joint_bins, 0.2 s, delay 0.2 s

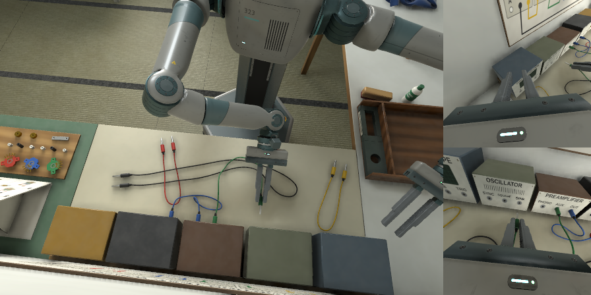R joints 91 -1 -112 110 -153 88 114, 626 144 55, 83 17 -54, 20 -98 0, 13. L joints 79 86 -70 110 -86 43 -2, 642 471 223, 74 -35 -57, -43 -90 0, 28. Torso joints 629. Camera 865 76 925, -39 -11 -91, -30 95 1

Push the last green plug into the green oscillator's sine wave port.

128 129 129 113 129 115 120 0 128 128 128 128 128 128 128 55 128
